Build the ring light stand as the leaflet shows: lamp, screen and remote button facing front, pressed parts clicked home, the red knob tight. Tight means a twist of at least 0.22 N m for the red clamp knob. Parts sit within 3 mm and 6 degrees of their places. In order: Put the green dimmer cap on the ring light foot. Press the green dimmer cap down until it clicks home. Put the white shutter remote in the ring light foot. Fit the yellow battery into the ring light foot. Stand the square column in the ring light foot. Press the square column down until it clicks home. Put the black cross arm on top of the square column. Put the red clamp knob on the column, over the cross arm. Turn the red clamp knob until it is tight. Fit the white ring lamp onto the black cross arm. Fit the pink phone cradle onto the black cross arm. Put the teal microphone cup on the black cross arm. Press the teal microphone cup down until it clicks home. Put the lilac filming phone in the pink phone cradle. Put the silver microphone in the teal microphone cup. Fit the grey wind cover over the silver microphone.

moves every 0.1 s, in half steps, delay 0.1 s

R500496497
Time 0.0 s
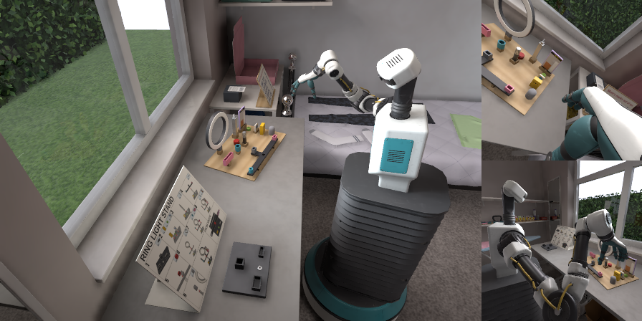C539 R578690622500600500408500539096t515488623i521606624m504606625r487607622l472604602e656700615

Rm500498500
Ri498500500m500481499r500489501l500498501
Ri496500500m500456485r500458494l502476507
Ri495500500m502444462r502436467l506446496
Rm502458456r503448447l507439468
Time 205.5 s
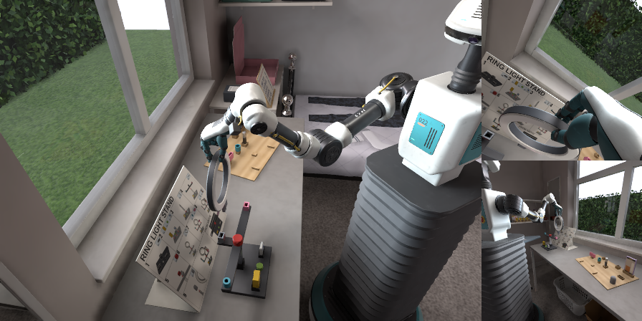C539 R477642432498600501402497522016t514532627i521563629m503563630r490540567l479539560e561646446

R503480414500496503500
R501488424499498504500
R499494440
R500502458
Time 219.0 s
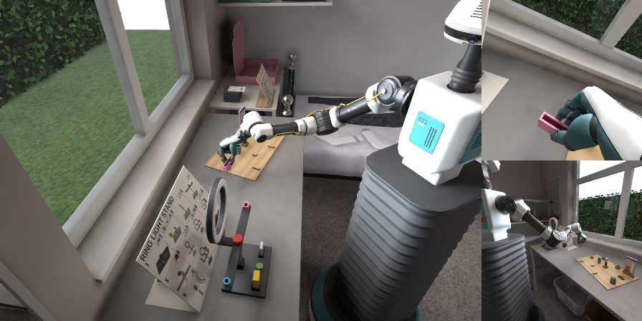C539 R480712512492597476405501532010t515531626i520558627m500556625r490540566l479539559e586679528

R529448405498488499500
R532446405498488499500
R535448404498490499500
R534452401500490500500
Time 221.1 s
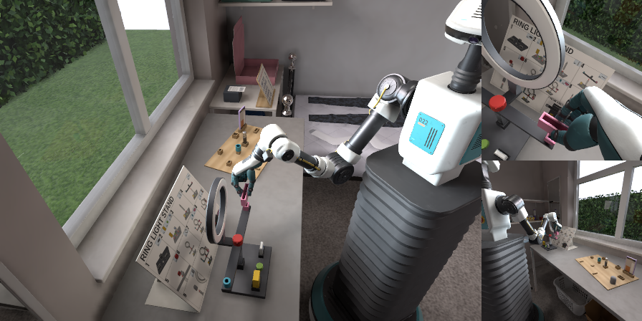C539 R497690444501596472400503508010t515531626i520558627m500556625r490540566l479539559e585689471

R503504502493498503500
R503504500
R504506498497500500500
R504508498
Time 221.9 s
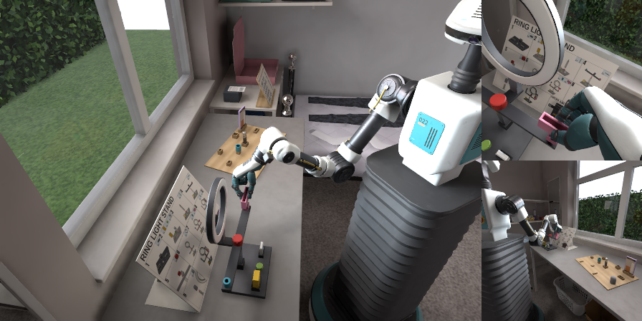C539 R497694444500595467400502507010t515531626i520558627m500556625r490540566l479539559e588692475

hold
hold
R501502498t502526491i501488495m505494496r500500499l500500499
R500508500t505543479i499479490m505486491r500500497l500500497
R500510500t508555466i497472485m503479486
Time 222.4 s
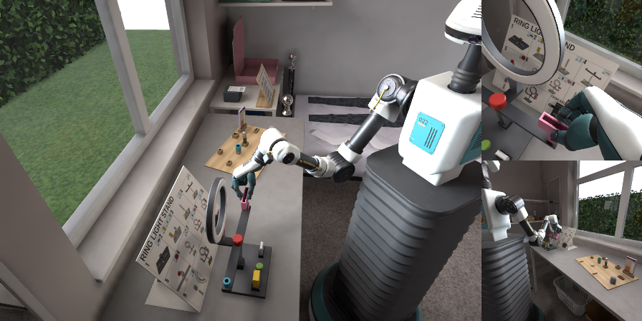C539 R497695444500595467400502507010t515531626i521558626m502556625r490540566l479539559e588692475

R501508498m499477485r500500497
Ri495472486r500500497l501501498
Rm498477486l501501498
Rr500500497l500501498
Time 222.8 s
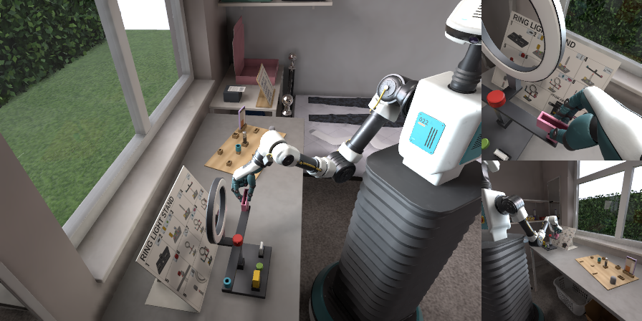C539 R497697445500595467400502507009t518533626i524558626m506557624r490540562l479540556e589692476

R501498498
R501500498r500500497l500500498
R502506497
R504514495r500501498l500501498
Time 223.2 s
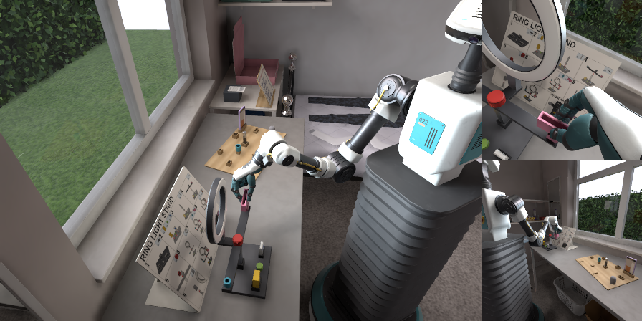C539 R497698445500595467400502507009t518533626i524558626m506557625r491540559l479541553e589692476

R504518495
R503520492
R501526491r499501499l500500499
R500532490
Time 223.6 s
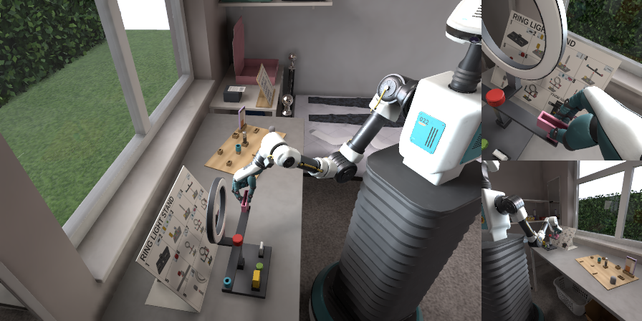C539 R497699445498594467400501507009t518533626i524558626m506557624r491541557l478542552e590693476

Rm499478487r499501499
R501528488
R501520491
R501510491
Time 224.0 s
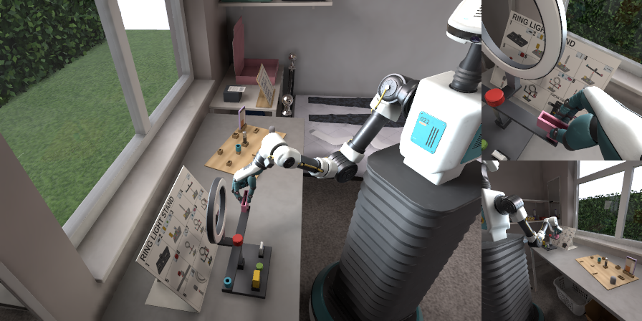C539 R497699445498594467400500507009t518533626i524558626m506557625r490542556l478541551e590693476

R501510491
hold
hold
R503502492
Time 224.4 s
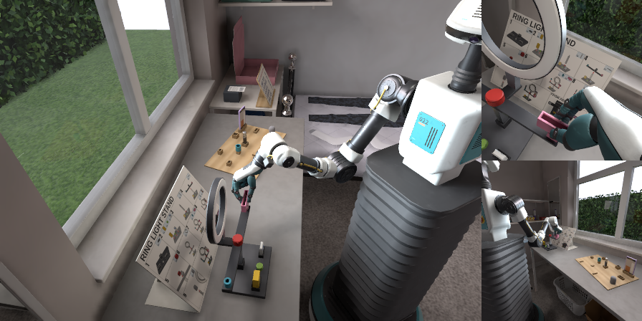C539 R497699445499594467400501507009t518533626i524558626m506557625r490542556l478541551e590693476

R502496494
R501492496
R501488496
hold
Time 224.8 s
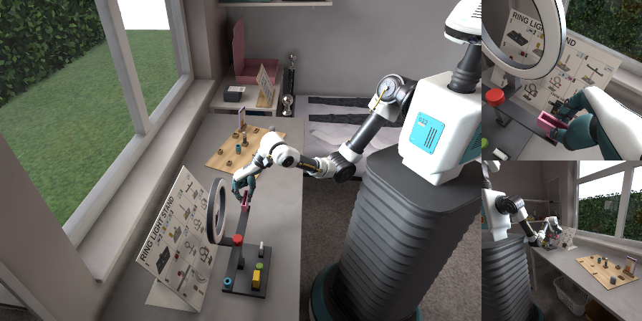C539 R497699445500595468400502507009t518533626i524558626m506557625r490542556l478541551e589693476

hold
R502490494t502531488i497485494m499488494
R502492494t500499500i500499500m500499500
R502494494t500498500i500502500m500502500
R504496495t500496500i500504500m501504500
R504496495t500492499i500510499m500510500r500499502l500499501
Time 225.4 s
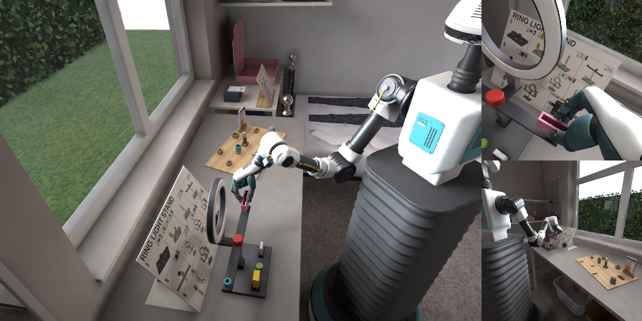C539 R497699445500595468400502507014t517530626i523560627m506559625r490542556l478541551e589693476

R502492497t499485498i500518498m500521499r501497503l500499504
R503480500t499489499i500514499m500514500r500499506l500499503
R502470504t498495499i500507500m500507500l501499505
R499468522503502500500i501500500m500499500r500500503
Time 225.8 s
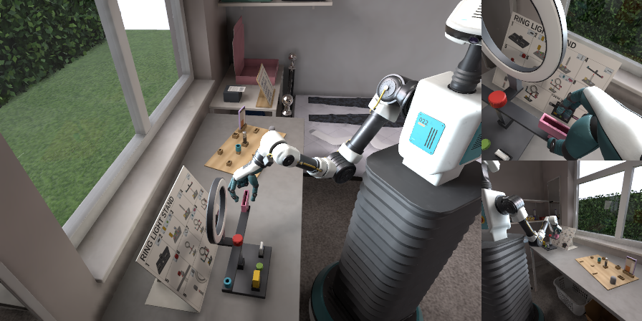C539 R497696444500594467400502507044t516517625i523576625m506576625r490540561l478540554e589692475

R496474544503504500500i500498500r500500502l500500503
R491488570506506499500t500501500r500500502l500500502
R487502589507506497500r500500502
R486508598507508497500r500500502
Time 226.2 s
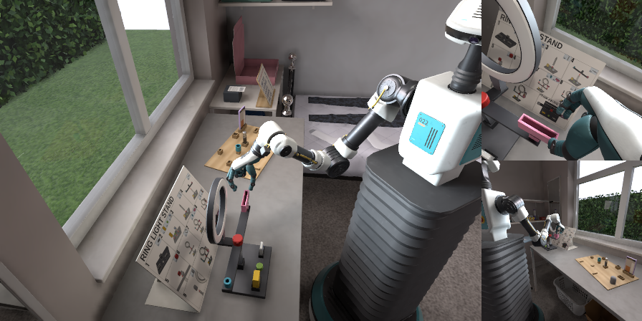C539 R495693459500596471401503511041t515519624i523575625m506575625r490540564l478540558e584691489

R486510601507508500500r500500502l501500501
R487512599507510500500
R487514597507510500500
R487518597508508499500l500499501
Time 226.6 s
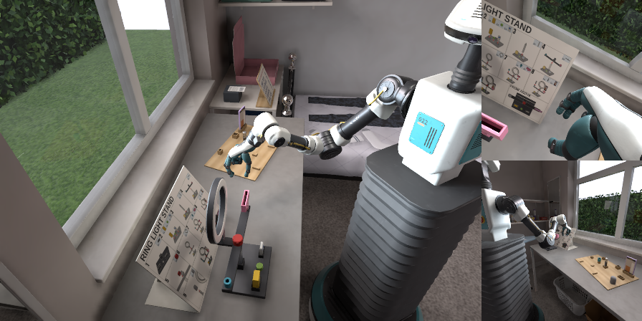C539 R492696478498597475401503517041t515519624i523575625m506575625r490540566l479540559e584688506

R486522598507508497500
R487524597506508499500
R487528597507510500500
R488532595508510499500
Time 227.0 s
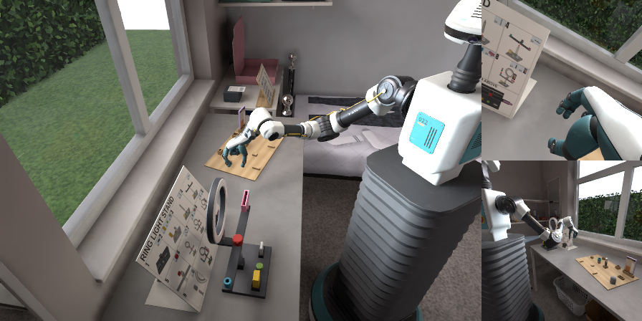C539 R488702500498598480403503523041t515519624i523575625m506575625r490540566l479539560e586681526

R489534593508508499500
R489536593507508500500
R491536595507510500500
R494536594508510499500
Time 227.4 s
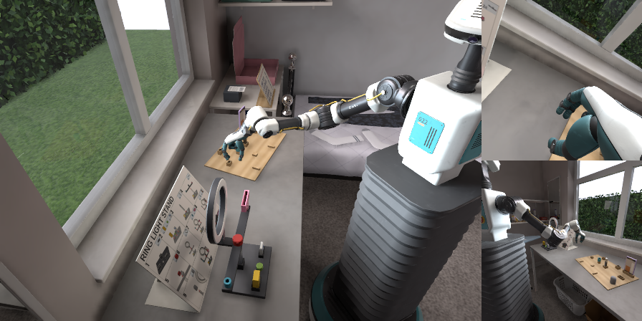C539 R486710521498599485404503529041t515519624i523575625m506575625r490540566l479539560e589674537

R498534595508508499500
R500532596507508500500
R503528596507510500500
R507526596508510499500
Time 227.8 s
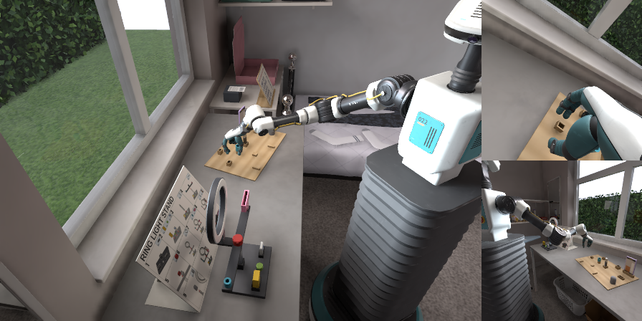C539 R485719545498600491407502537041t515519624i523575625m506575625r490540566l479539560e590668544

R508524595508508499500
R511522594508508499500
R511522587507508500500
R510518571507508500500
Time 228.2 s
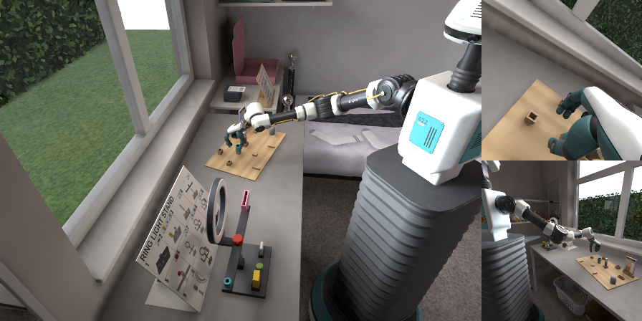C539 R486725566499600496409501542041t515519624i523575625m506575625r490540566l479539560e589666545

R511516560506506499500
R508512543504504501500
R508508530
R505502514503502500500
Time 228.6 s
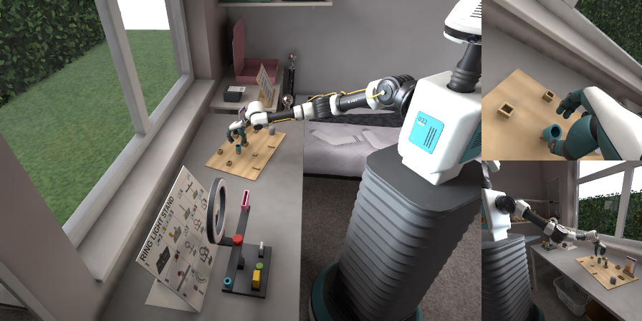C539 R488728576499600499411500545041t515519624i523575625m506575625r490540566l479539560e588666544

R503498502
R502496497
hold
R504496498
R504506498
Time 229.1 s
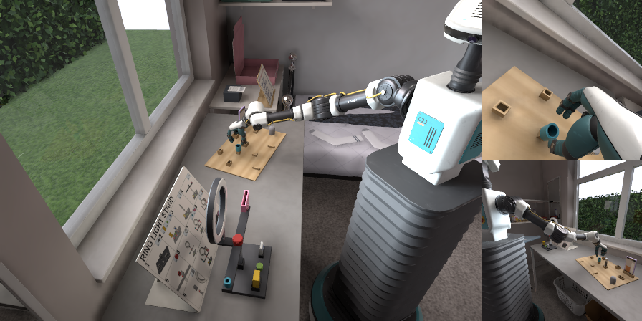C539 R488729577500600500411500546041t515519624i523575625m506575625r490540566l479539560e587666543

R504518498
R505524496
R505524496
R505520496
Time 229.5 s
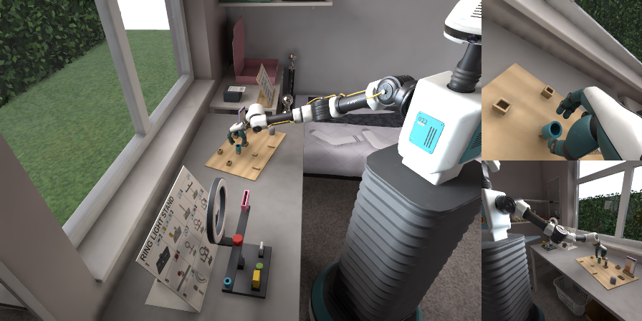C539 R488733577500600500411500546041t515519624i523575625m506575625r490540566l479539560e586668541

R502516497
hold
R502498497
hold
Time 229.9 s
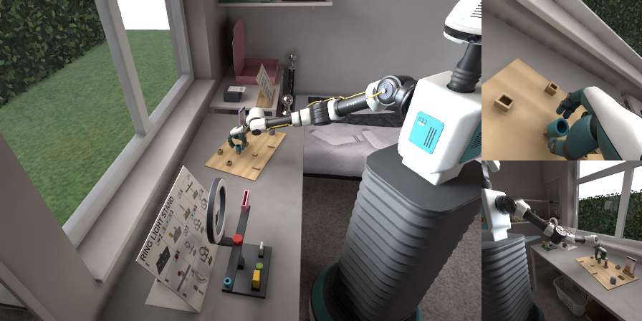C539 R488737577500600500411500546041t515519624i523575625m506575625r490540566l479539560e584669538

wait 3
R506494499
hold
R504494498
hold
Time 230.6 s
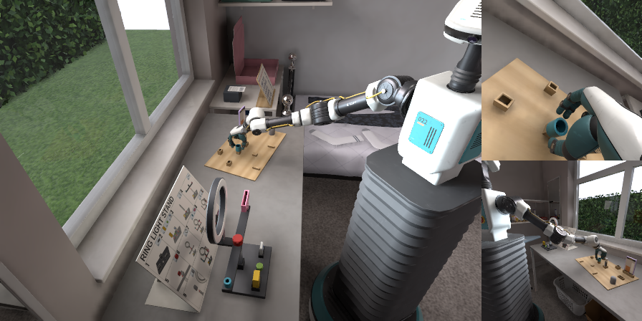C539 R488737578500600500411500546041t515519624i523575625m506575625r490540566l479539560e585669538

hold
Rt501507500i498493500m498492500
Rt502518500i499491501m497490502
Ri499491501m498490502
Ri499490501m500489501
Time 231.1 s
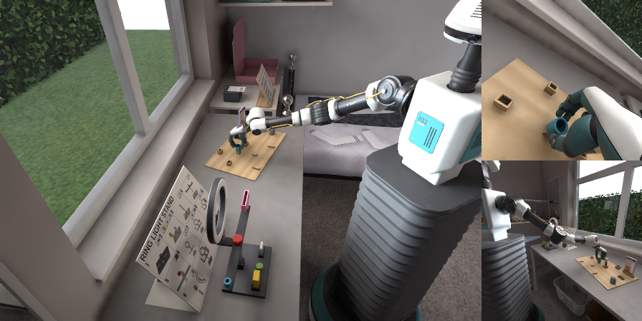C539 R488737577500600500411500546023t517529625i522568627m503567627r490540566l479539560e585669538

Rt501514498i499490500m501488499
Rt501520496m501487499
Rt501528492i499489499m501486497
Rt501531490i499488498
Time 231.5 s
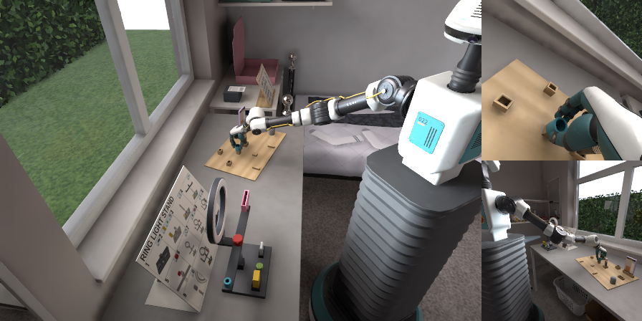C539 R488736578499600500411499546021t517529627i522566628m503565630r490540566l479539560e584669538

Rt499531489i499487497
Rt498530489m501485495
hold
hold
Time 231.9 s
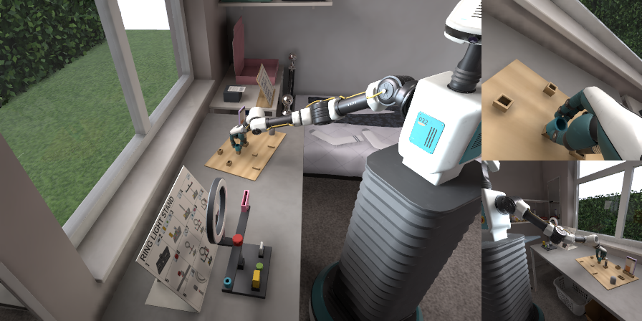C539 R488736578499600500411499546020t516531626i522567629m503566631r490540566l479539560e585669538

R504488498
R504476498
R502466497500498500500
R503464492
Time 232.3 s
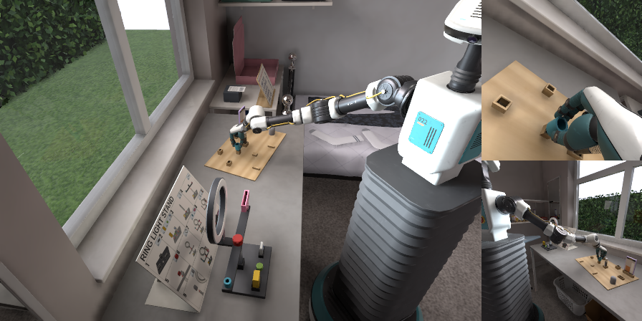C539 R488734578500600500411500546020t514531626i522567629m503567631r490540566l479539560e586668540

R502468484
R503476472500498500500
R500478453500494500500
R499480433500492500500
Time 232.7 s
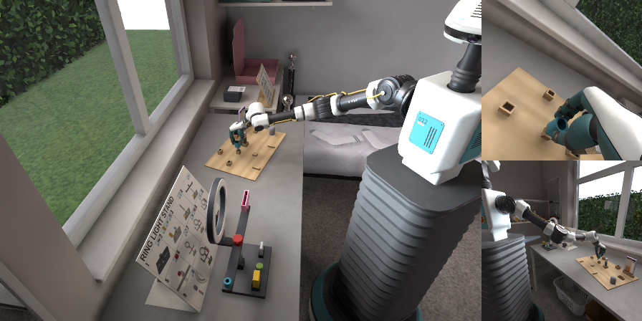C539 R488728572499600500410499543020t513531626i522567629m503567631r490540566l479539560e589666545

R503478414500492503500
R510478404500490503500
R521476402499490502500
R532474405499490502500
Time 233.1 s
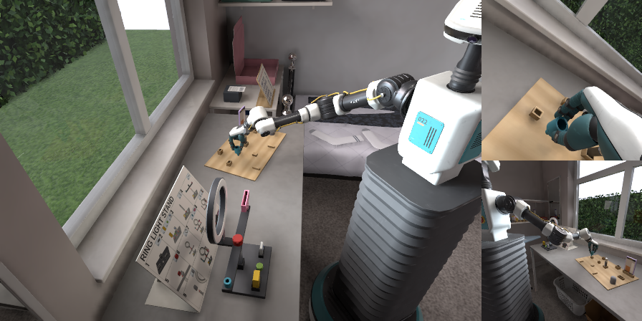C539 R489724555498600501407498538020t513531626i522567629m503567631r490540566l479539560e594667547

R536474410499490502500
R532474417499490502500
R525474427499492502500
R518476441500494500500
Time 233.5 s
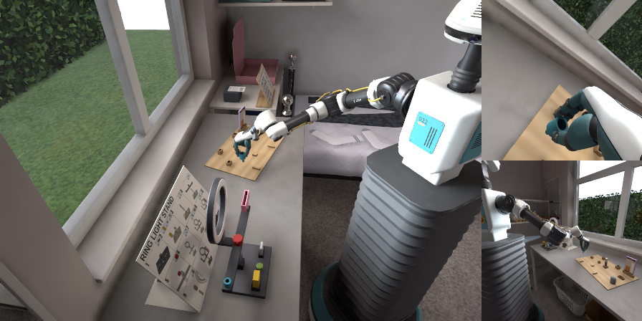C539 R496719537496600500405496531020t513531626i522567629m503567631r490540566l479539560e599665551

R513480455500494500500
R507482466
R504488481500498500500
hold
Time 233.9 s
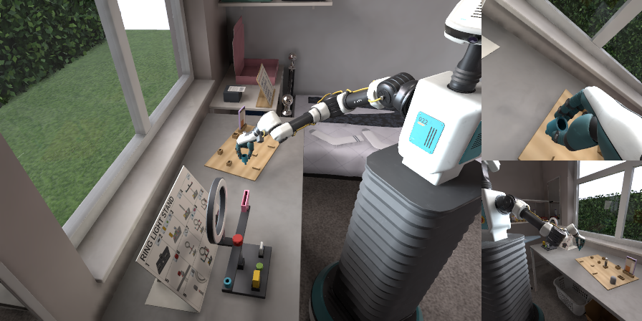C539 R498716528495600500404496528020t513531626i522567629m503567631r490540566l479539560e600667551

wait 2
R501496498
B500500501
B500500510
B499499527
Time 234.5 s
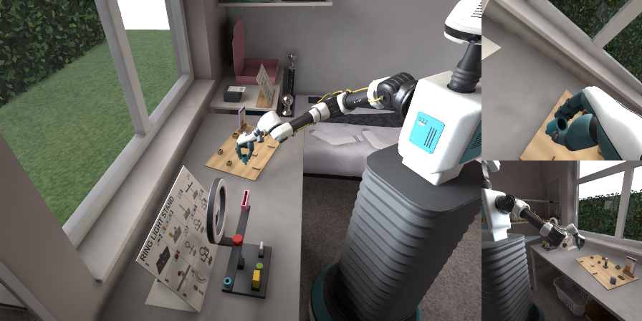C539 R498716528496600500404496528020t513531626i522567629m503567631r490540566l479539560e600667550

B499498545
B499498556
B499498560
B499498556
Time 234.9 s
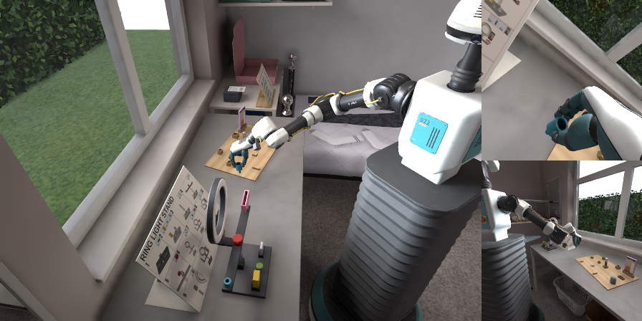C539 R490715510496600500401496516020t513531626i522567629m503567631r490540566l479539560e588667544

B500499546
B500499531
B500500512
hold
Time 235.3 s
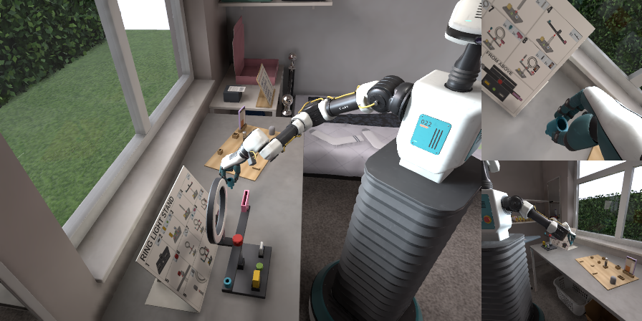C539 R482716486496600499400496502020t513531626i522567629m503567631r490540566l479539560e575667535

hold
hold
hold
hold
